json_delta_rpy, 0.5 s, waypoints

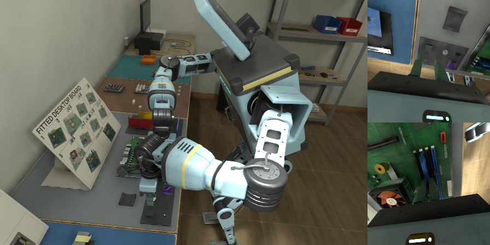R 431 130 43, 0 -1 -100, -98 20 0, 4. L 481 375 97, -1 0 -100, -21 -98 0, 29. Base. Camera 492 895 764, -15 -81 -57, -99 14 7

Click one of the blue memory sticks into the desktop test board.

{"right": {"position": {"x": 5.7, "y": -0.1, "z": 2.0}, "rotation": {"roll": 0.2, "pitch": -0.5, "yaw": 0.0}, "grip": 0.18}, "left": {"position": {"x": 0.5, "y": 0.0, "z": -1.6}, "rotation": {"roll": 0.0, "pitch": 0.1, "yaw": 0.0}}}
